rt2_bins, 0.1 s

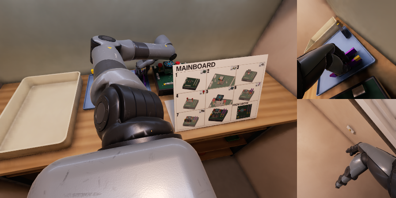R 513 -296 405, 79 61 -4, 61 -79 8, 96, tips 17 -13 122, 29 106 123, 6 107 125, -18 107 121. L 162 740 40, 0 0 -100, 100 -2 0, 1, tips 16 -39 123, 24 -56 125, 6 -56 124, -13 -40 64. Head 79 49. Camera 65 77 581, 13 64 -76, 98 -19 0

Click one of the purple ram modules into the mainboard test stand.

0 128 128 128 128 128 128 0 128 128 128 128 128 128 128 128 128 128 128 128 128 128 135 128 128 126 255 128 128 128 128 128 128 128 128 128 128 128 127 128 128
